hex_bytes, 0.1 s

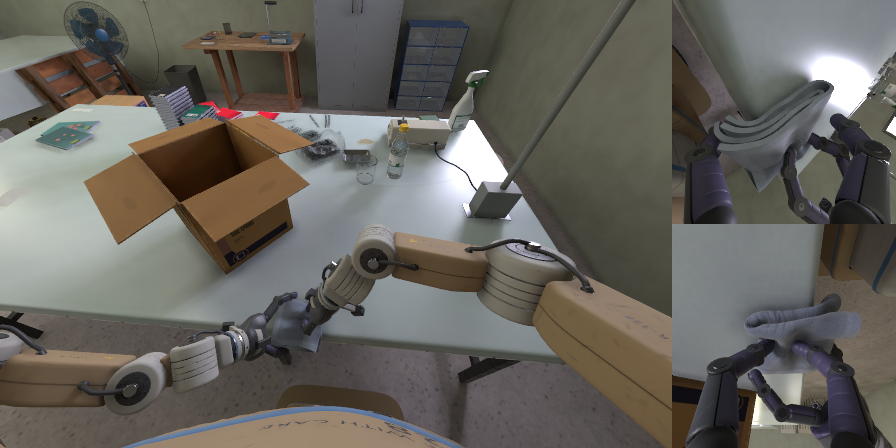R -69 586 224, -40 91 8, -21 -1 -98, 19, tips 0 -19 146, 0 17 146. L -113 610 219, 52 66 53, 8 -66 75, 108, tips 0 63 146, 0 -62 147. Head 5 48. Camera 1374, 0 75 67, 100 0 0

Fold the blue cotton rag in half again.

800800800800800800D808008008008008008007F58147D68177F97ED38D8007FB7F38007F37F3800800
